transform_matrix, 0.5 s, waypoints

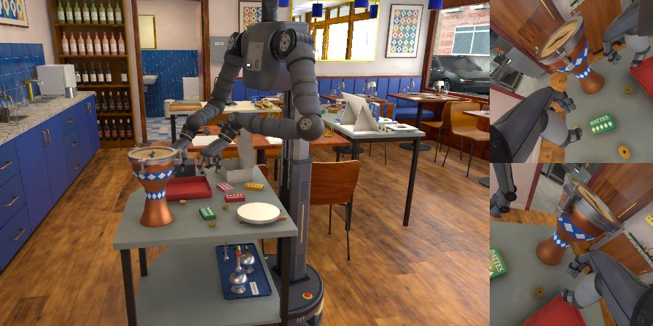R 458 -58 158, 5 2 -100, 94 34 5, 30, tips 15 24 124, 23 69 125, 6 69 125, -10 41 66, -22 39 60. L 382 121 194, 1 0 -100, -100 -2 -1, 38, tips 15 -21 125, 23 -73 125, 6 -74 125, -10 -40 66, -22 -39 60. Base. Camera 921 1419 666, -45 -84 -30, -88 47 0
right matrix: -0.341 0.939 0.052 0.458 0.940 0.341 0.018 -0.058 -0.001 0.055 -0.999 0.158; gripper: 0.030; thumb: 0.015 0.024 0.124; index: 0.023 0.069 0.125; middle: 0.006 0.069 0.125; ring: -0.010 0.041 0.066; little: -0.022 0.039 0.060
left matrix: 0.019 -1.000 0.006 0.382 -1.000 -0.019 0.001 0.121 -0.001 -0.006 -1.000 0.194; gripper: 0.038; thumb: 0.015 -0.021 0.125; index: 0.023 -0.073 0.125; middle: 0.006 -0.074 0.125; ring: -0.010 -0.040 0.066; little: -0.022 -0.039 0.060
base: 0.000 0.000 0.000

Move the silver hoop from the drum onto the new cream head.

right matrix: -0.632 0.770 0.088 0.480 0.775 0.627 0.076 -0.060 0.003 0.116 -0.993 0.280; ring: -0.010 0.041 0.067; little: -0.021 0.039 0.059
left matrix: -0.332 -0.943 0.000 0.505 -0.943 0.332 0.001 0.149 -0.001 0.000 -1.000 0.310; thumb: 0.015 -0.020 0.125
